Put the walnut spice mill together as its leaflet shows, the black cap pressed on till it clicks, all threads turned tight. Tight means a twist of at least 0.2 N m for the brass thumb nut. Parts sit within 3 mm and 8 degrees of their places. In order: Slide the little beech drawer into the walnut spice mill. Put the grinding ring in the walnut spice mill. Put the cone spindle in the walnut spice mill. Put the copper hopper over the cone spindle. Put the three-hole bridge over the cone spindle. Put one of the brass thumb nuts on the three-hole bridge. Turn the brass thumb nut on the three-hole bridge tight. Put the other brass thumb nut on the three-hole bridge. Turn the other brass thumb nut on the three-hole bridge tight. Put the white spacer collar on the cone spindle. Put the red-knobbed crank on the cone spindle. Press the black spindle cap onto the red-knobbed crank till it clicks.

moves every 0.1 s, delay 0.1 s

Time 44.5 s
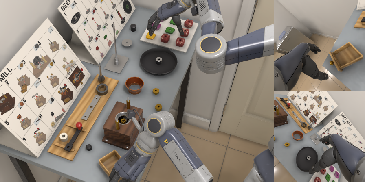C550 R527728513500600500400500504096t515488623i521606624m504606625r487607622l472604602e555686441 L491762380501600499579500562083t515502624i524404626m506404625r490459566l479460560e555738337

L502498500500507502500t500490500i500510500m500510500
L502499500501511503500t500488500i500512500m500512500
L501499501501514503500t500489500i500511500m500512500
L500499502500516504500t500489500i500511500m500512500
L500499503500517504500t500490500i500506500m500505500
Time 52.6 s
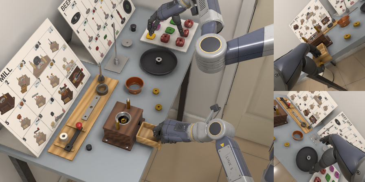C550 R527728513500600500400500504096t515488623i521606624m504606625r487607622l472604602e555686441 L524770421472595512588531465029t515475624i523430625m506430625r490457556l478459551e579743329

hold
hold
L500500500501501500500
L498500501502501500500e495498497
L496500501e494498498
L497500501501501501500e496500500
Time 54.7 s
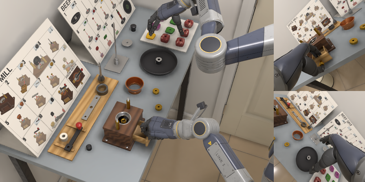C550 R527728513500600500400500504096t515488623i521606624m504606625r487607622l472604602e555686441 L513771426472595514588532464029t515475624i523430625m506430625r490457556l478459551e584745338

L494499501t500497500i500502500m500502500
Lt500501500i500499500m500499500
Lt500502500i500498500m500498500
Li500497500m500497500
Lt500501500
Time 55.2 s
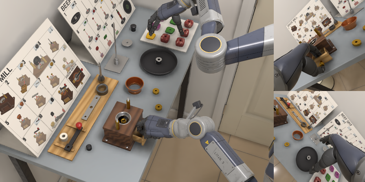C550 R527728513500600500400500504096t515488623i521606624m504606625r487607622l472604602e555686441 L510771427471595514588532464034t515477624i523429625m506428625r490457556l478459551e589746344

L501500500i500499500m500499500
hold
Lm500501500
hold
hold
L501489499
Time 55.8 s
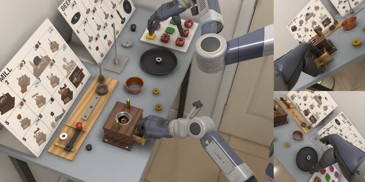C550 R527728513500600500400500504096t515488623i521606624m504606625r487607622l472604602e555686441 L510771427471595514588532464036t514478624i523427625m506428625r490457556l478459551e589746344

L503480498t501496500i500504500m500504500r500503510l501502509
L511482496500499502500t501495500i500505500m500505500
L521488493501499504500i500505500m500505500
L528499489501499507500t500496500i500505500m500505500e458489454
L531512487502498507500t500496500i500505500m500504500
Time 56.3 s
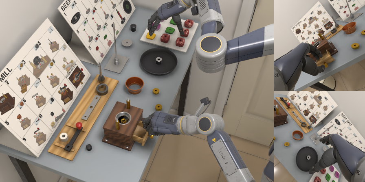C550 R528728513500600500400500504096t515488623i521606624m504606625r487607622l472604602e555686441 L516764425466593515586537465026t515474624i523432625m506433625r490460565l479461560e583745337

L521522491501499504500t500499500i500501500m500501500
L508526497500500502500t500494499i500503499m500503499r500500499l500500499
L497520502500500500500t500499500i500501500m500501500r501500500
L490510505t500494498i500504499m500503499r500500499l500500499
L487503506t500502500i500499500m501499500r500500501l500500501
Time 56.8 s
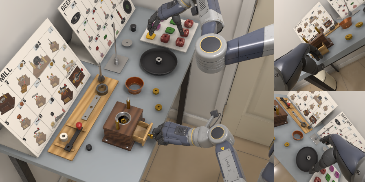C550 R527728513500600500400500504096t515488623i521606624m504606625r487607622l472604602e555686441 L521774423461591516584542467017t515469624i523437625m506437625r490460565l479461559e573741326

L486500505t500502501i500499501
L486498505m500498501
L486499505
L489499505i501500500e514505513
L493500504
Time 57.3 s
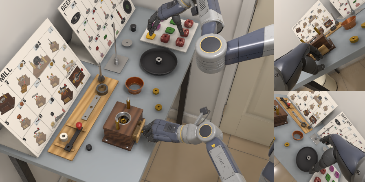C550 R527728513500600500400500504096t515488623i521606624m504606625r487607622l472604602e555686441 L513774426461591515585542467018t515470625i523437626m506438625r490460566l478461560e578744332

L495501503m501497502
L495502503i500496501
L497501502i500498500m501496502
Li500498500m501495502
Li500497500m501494502
hold
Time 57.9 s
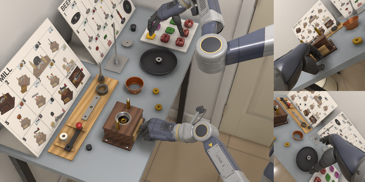C550 R528728512500600500400500504096t515488623i521606624m504606625r487607622l472604602e555686441 L511774426461591516585542467016t515470625i523439625m506439624r490460566l478461560e581745336

L501501501m502493503
L505497499i501496501
L509492497500500499500m502492503
L509485497499500498500i500500501
L506481496498499496500i500501500m499501499
L503476498497499493500i500502500m499504498
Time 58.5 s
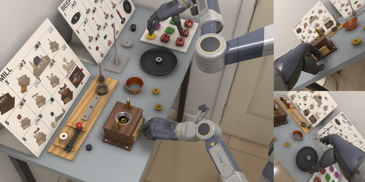C550 R527729513500600500400500505096t515488623i521606624m504606625r487607622l472604602e555686441 L513770426462591515585541467022t515470625i524435626m508432627r490460566l478461560e579744334

L500474500496500491500m499504498e550507554
L498473501495500489500m499503499e559499577
L495467501495500488500e542487590
L493461503495500488500e519476591
L493462503495500488500e505465587
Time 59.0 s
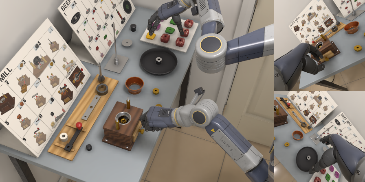C550 R528728513500600500400500504096t515488623i521606624m504606625r487607622l472604602e555686441 L513756425480598508592521466018t515470625i524437626m506437625r490460566l478461560e601744365

L493465502495501488500e497458577
L496472501496501491500e494461558
L498480500497500494500e496470537
L500490499e497484518
Le499495505
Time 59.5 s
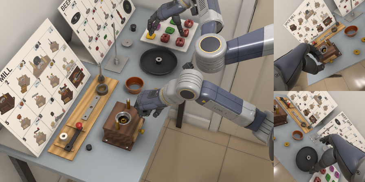C550 R527729513500600500400500504096t515488623i521606624m504606625r487607622l472604602e555686441 L510739427500600500593500464018t515470625i524437626m506437625r490460566l478461560e601724402

hold
hold
B501499500
B509494500
B521487501
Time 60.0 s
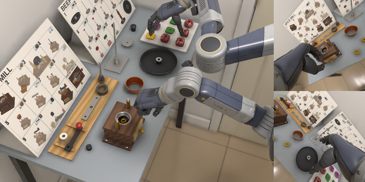C550 R527728513500600500400500504096t515488623i521606624m504606625r487607622l472604602e555686441 L510738427500600500593500464018t515470625i524437626m506437625r490460566l478461560e601723403

B530481501
B532479501
B527483501
B514491500
hold
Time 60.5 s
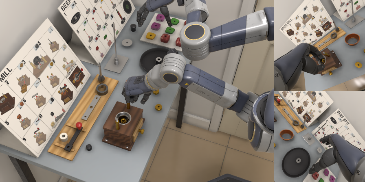C550 R516730528501600499400501504096t515488623i521606624m504606625r487607622l472604602e545686455 L499739442501600499594499465018t515470625i524437626m506437625r490460566l478461560e591723417

hold
hold
hold
hold
hold
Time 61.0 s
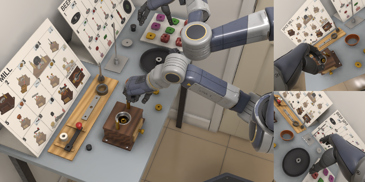C550 R518727526500600500400500504096t515488623i521606624m504606625r487607622l472604602e545686455 L501738440500600500594500465018t515470625i524437626m506437625r490460566l478461560e591723417

hold
hold
hold
R502491501
R503486508
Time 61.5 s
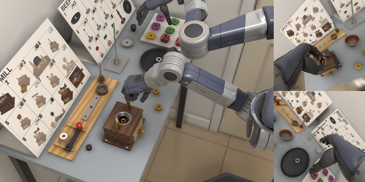C550 R517728527500600500400500504096t515488623i521606624m504606625r487607622l472604602e544686455 L500738441500600500594500465018t515470625i524437626m506437625r490460566l478461560e591723417

R508491522
R514498534
R517504538e501497539
R516507537e503497537
R513506529
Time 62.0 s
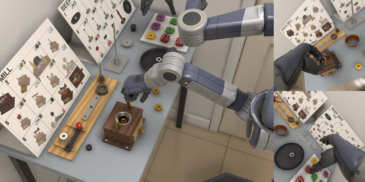C550 R522726541500600500400500504096t515488623i521606624m504606625r487607622l472604602e544684469 L500739441500600500594500465018t515470625i524437626m506437625r490460566l478461560e591723417

R509504520
R504501509
hold
R501499498
hold
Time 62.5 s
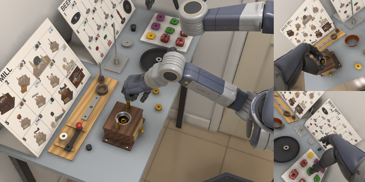C550 R526728551500600500400500504096t515488623i521606624m504606625r487607622l472604602e546684479 L500738441500600500594500465018t515470625i524437626m506437625r490460566l478461560e591723418

hold
hold
R500498498
R499498497
hold
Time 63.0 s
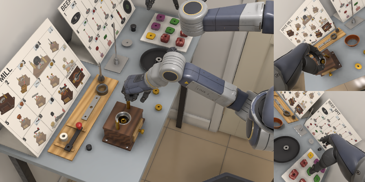C550 R526728551500600500400500504096t515488623i521606624m504606625r487607622l472604602e546684479 L500739441500600500594500465018t515470625i524437626m506437625r490460566l478461560e591723418

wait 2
R501499499
L501500501501500500500
L503502505503501500500
L504504509505501501500
L505505511507501502500
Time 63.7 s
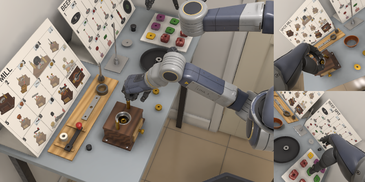C550 R526728551500600500400500504096t515488623i521606624m504606625r487607622l472604602e546684479 L500739443500600502593500464018t515470625i524437626m506437625r490460566l478461560e591724417

L505507513509500501500
L503510511510499502500
L500512506510497503500e510506488
L496513501510495503500e510505488
L493513497511494504500e508508486
